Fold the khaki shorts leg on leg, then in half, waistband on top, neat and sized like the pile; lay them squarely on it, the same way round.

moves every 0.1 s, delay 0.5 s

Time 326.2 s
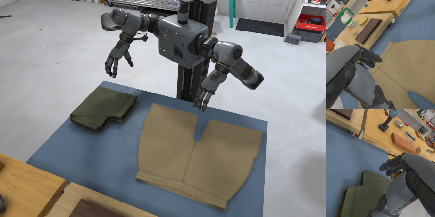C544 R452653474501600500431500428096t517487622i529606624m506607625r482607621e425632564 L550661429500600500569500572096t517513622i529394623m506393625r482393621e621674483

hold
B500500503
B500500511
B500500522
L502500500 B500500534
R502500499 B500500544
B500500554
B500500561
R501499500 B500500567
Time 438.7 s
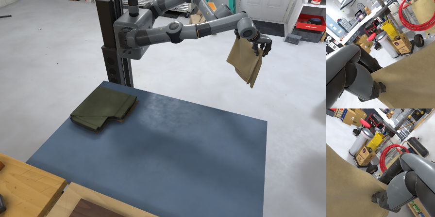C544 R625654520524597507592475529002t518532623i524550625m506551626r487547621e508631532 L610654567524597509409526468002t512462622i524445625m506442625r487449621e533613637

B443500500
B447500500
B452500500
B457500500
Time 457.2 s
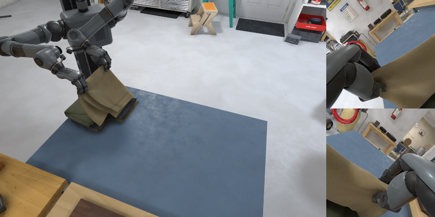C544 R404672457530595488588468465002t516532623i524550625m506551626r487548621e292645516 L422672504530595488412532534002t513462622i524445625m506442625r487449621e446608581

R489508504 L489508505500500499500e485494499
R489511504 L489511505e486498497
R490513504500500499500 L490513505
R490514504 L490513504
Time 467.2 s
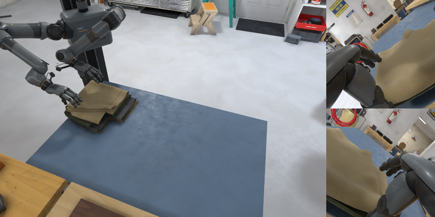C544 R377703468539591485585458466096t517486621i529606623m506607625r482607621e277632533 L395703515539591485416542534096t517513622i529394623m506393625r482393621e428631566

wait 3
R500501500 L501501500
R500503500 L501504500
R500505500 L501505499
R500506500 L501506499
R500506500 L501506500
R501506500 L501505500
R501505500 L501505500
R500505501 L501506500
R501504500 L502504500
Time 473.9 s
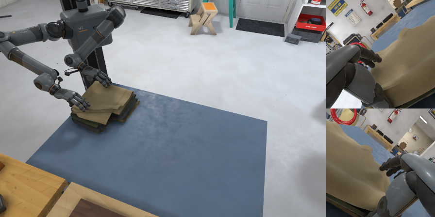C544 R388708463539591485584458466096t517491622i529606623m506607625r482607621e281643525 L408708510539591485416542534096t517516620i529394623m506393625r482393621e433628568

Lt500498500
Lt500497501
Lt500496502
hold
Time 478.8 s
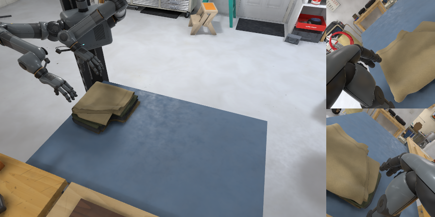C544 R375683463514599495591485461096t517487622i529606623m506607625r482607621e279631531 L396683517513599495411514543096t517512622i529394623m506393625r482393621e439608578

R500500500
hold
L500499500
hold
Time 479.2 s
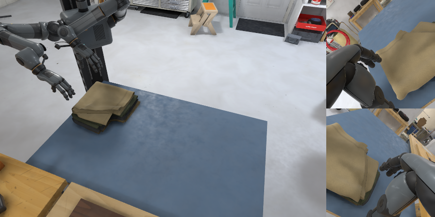C544 R374680462510599496592490461096t517487622i529606623m506607625r482607621e280631530 L396680518510599496411511544096t517512622i529394623m506393625r482393621e441608579

hold
hold
hold
hold
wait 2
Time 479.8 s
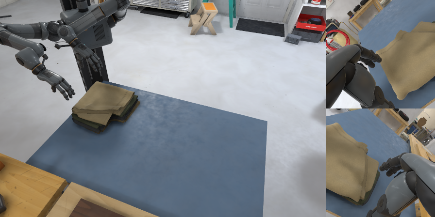C544 R374680462510599496592490461096t517487622i529606623m506607625r482607621e280631530 L396680518510599496411511544096t517512622i529394623m506393625r482393621e441608579

hold
hold
hold
hold
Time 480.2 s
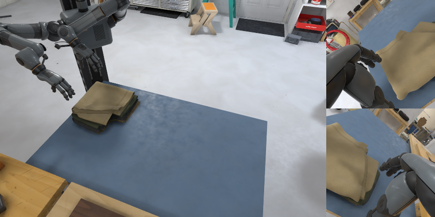C544 R374680462510599496592490461096t517487622i529606623m506607625r482607621e280631530 L396680518510599496411511544096t517512622i529394623m506393625r482393621e441608579

hold
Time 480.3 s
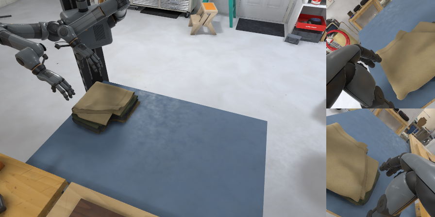C544 R374680462510599496592490461096t517487622i529606623m506607625r482607621e280631530 L396680518510599496411511544096t517512622i529394623m506393625r482393621e441608579

hold
hold
hold
hold
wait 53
done
